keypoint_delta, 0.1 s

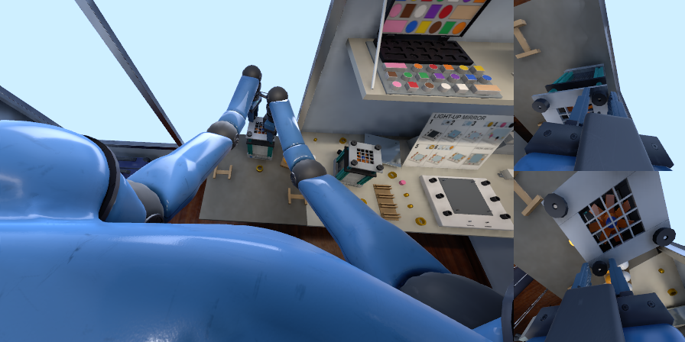R 73 664 522, -1 100 0, 48 1 88, 35. L -20 665 648, 0 100 0, 48 0 88, 35. Base. Camera 871, 0 89 45, 100 0 0

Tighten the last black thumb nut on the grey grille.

R500500501524499493476499506 L500500500476501507524501494 B500500500
